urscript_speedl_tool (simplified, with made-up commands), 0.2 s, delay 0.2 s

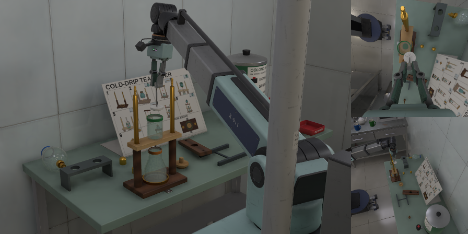R -64 427 1565, -11 99 -13, -77 0 64, 13. Base. Camera 791, 0 33 94, 100 0 0

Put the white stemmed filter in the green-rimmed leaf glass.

speedl(in_tool([0.008, -0.003, 0.002, 0.00, 0.00, 0.00]), a=5)
rq_move(254)
set_base([0.000, 0.000, 0.00])
